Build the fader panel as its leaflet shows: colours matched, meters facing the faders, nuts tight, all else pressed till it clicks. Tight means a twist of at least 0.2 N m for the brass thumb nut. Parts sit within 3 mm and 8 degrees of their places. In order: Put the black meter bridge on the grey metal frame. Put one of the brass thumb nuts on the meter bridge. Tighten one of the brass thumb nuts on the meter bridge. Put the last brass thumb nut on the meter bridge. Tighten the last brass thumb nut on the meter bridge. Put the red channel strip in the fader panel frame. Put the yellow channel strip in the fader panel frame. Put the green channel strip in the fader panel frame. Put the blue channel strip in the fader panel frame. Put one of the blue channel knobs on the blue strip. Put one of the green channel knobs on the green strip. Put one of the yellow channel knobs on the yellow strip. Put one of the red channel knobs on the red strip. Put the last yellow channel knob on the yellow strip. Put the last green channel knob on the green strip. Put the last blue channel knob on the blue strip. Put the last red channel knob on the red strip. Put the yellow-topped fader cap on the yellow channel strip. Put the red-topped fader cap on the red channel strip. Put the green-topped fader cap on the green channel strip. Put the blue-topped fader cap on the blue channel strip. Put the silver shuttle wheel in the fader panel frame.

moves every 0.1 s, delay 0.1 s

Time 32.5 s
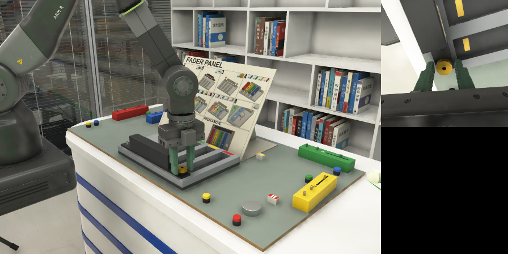C520 R493606448500600500581500559034e455463457

R499499500499448500466
R499500500500467500500
R499499500500488500500
R499499500
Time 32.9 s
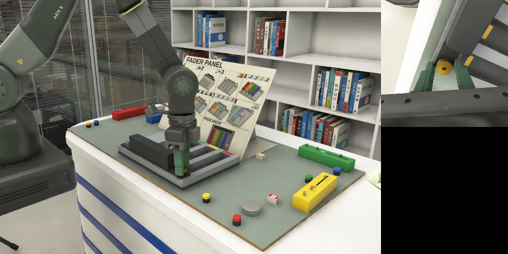C520 R493606448500600500532500595034e455463457

hold
hold
R498500500500504500500
R498500500500525500500
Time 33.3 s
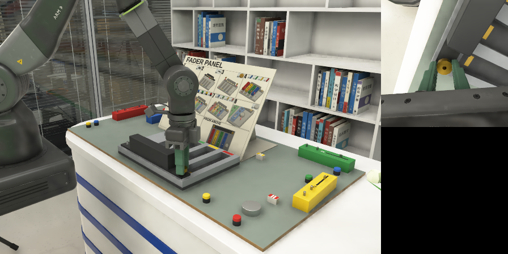C520 R493606448500600500532500595024e455463457

R498500500500547500500
R498500501500558500500
R499500501500560500500
R499500501500559499500
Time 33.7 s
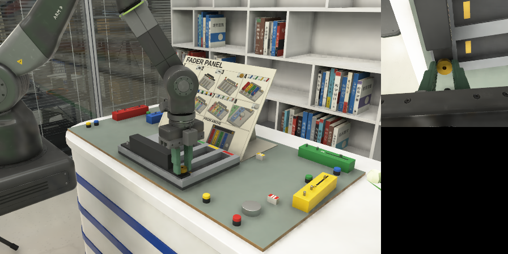C520 R493606448500600500586500552024e455463457

R499500501500559499500
R499500501501559499500
R499500501501560499500
R499500501500560500500
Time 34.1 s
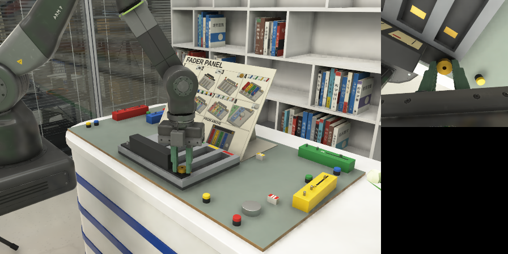C520 R493606448500600500594500466024e455463457

R500500501500559500500
R500500501500559499500
R500500501500560499500
R500500501500560499500
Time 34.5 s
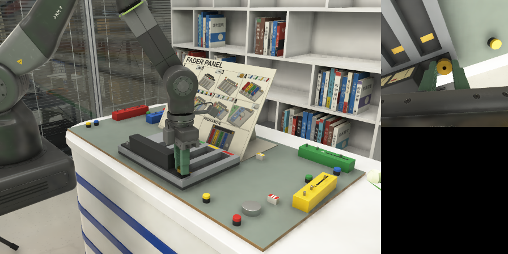C520 R493606448500600500532500405024e455463457

R500500500500559499500
R500500500500559499500
R500500500500559499500
R500500500500559499500
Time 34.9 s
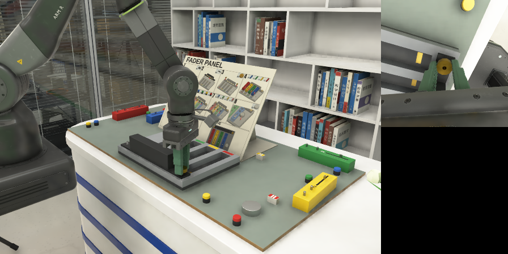C520 R493606448500600500446500416024e455463458

R500500500500560499500
R500500500500560499500
R500500500500559499500
R499500500500559499500
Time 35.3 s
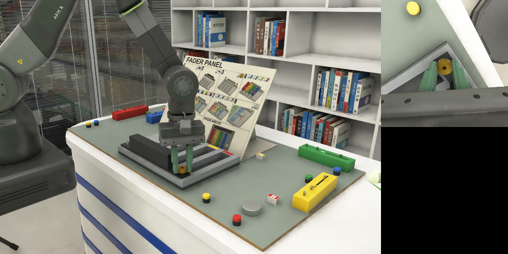C520 R493606448500600500401500490024e456463458

R499500499500560499500
R499500499500560499500
R499500499500555499500
R499500500500534499500
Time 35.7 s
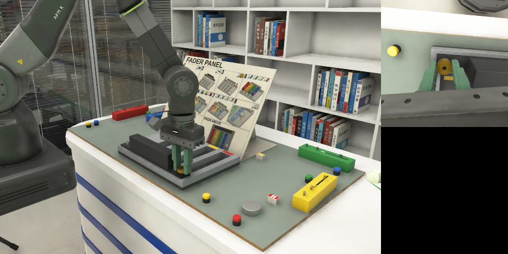C520 R493606448500600500429500571024e456463457

R499500500500513500500
hold
hold
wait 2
R499500500499499500515
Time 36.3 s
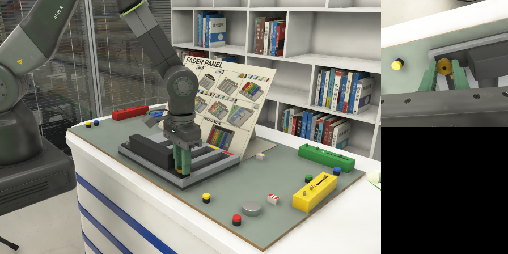C520 R493606448500600500445500584024e456463457

R499500500499499500510
R499500500500500500500
hold
hold
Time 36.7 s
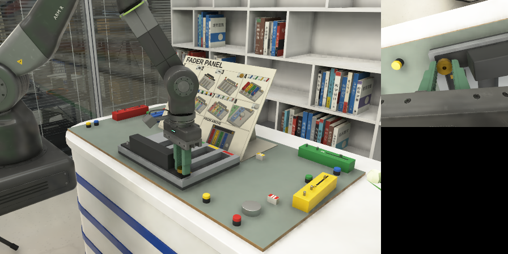C520 R493606448500600500445500584034e456463457

hold
R499499500500487499500
R498499500500465499500
R498499500500450500500
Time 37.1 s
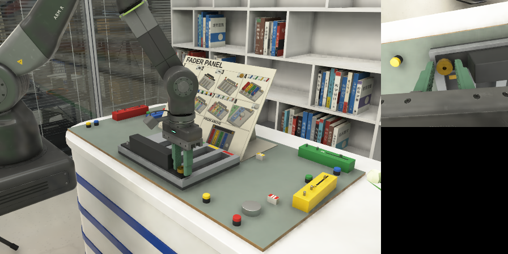C520 R493606448501600500433500574034e456463457

R499499500500445500500
R500499500500444500500
R499499500499444500500
R499500500499444500500
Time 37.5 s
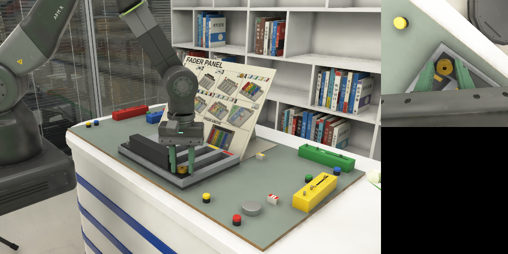C520 R493606448500600500400500501034e456463457

R499500500500444500500
R499499500500444500500
R499499500500444500500
R499499500500444500500
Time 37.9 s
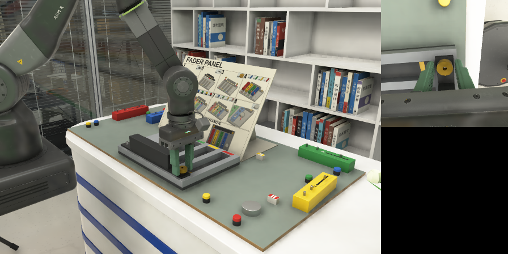C520 R493606448501600500433500426034e456463457

R499499500500444500500
R499499500499444500500
R499500500499444500500
R499500500500444500500
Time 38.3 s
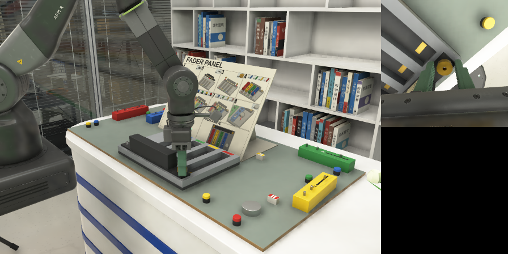C520 R493606448500600500511500401034e456463457

R499499500500444500500
R499499500500444500500
R499499500500444500500
R499499500499444500500
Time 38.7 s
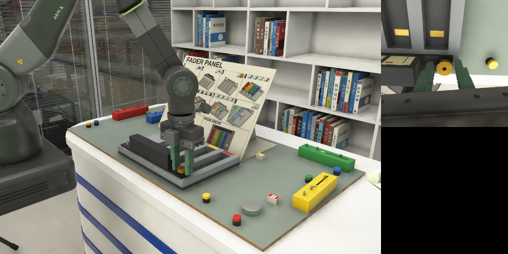C520 R493606448500600500581500442034e456463457

R499499500499444500500
R498500500500444500500
R499500500500444500500
R499499500500444500500
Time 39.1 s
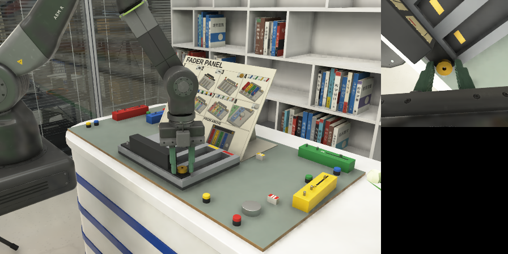C520 R493606448500600500597500523034e456463457

R499499500500444500500
R499499500500444500500
R499499500500444500500
R499499500500456499466
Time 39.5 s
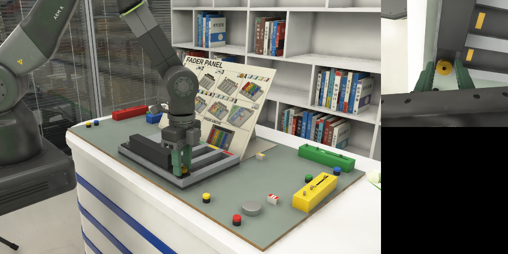C520 R493606448500600500548500588034e456463457

R499499500500479499500
R499499500500495500500
hold
hold
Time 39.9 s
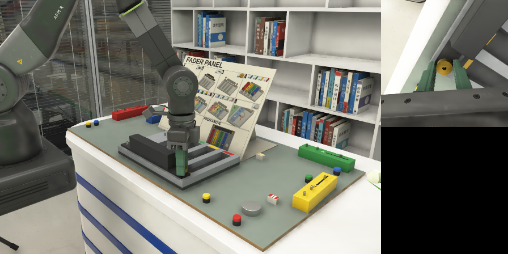C520 R493606448500600500520500598025e456463457

hold
R499500500500514500500
R499500500500537500500
R499500500500553500500
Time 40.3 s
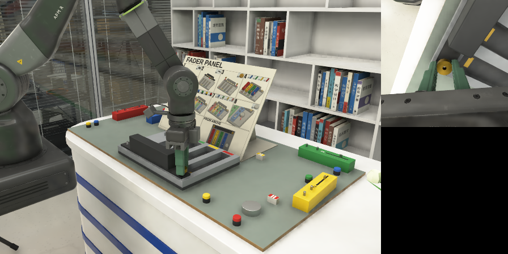C520 R493606448500600500535500594024e456463457

R499500500500559500500
R499500500500560500500
R499500501500559500500
R499500501500559499500
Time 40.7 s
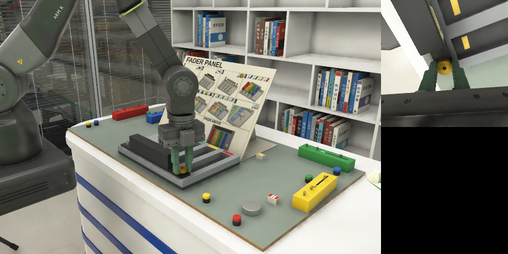C520 R493606448500600500595500532024e456463457

R499500501500560499500
R499500500501560500500
R499500500501559499500
R499500500500559499500
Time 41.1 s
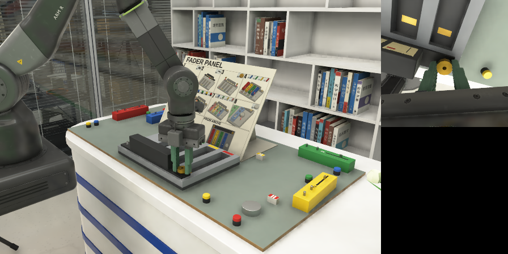C520 R493606448500600500584500446024e456463457

R499500501500560500500
R499500501500560500500
R500500500500559500500
R500500500500559500500
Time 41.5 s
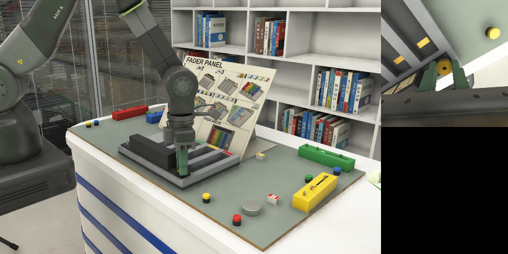C520 R493606448500600500511500401024e456463457

R500500500500559499500
R500500500500559499500
R499500500500560499500
R499500500500560499500
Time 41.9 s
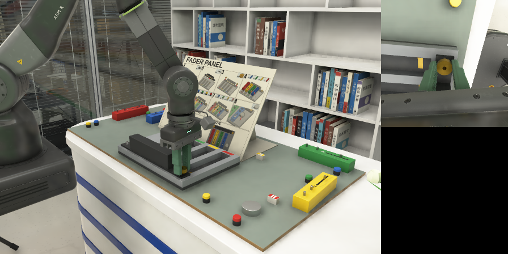C520 R493606448500600500422500438024e456463458

R499500500500559499500
R499500500500559499500
R499500500500560499500
R499500500500560499500
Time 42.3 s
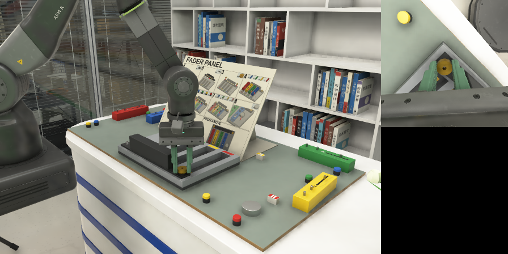C520 R493606448500600500401500511024e456463458

R499500500500559499500
R499500500500546499500
R499500500500522499500
R499500500500506499500
